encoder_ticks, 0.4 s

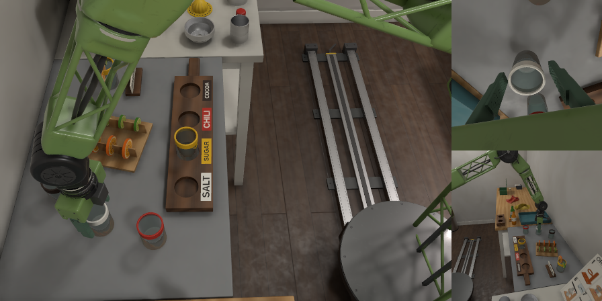R joints -13 60 91 0 29 20, 920 202 54, 0 0 -100, -12 -99 0, 76. Torso joints 816. Base. Camera 618 567 881, 4 -56 -83, -100 -9 1
1897,2735,3081,2047,2378,2280,76,816,0,0,2048

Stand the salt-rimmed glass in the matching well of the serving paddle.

1898,2743,3080,2047,2371,2280,76,816,0,0,2048
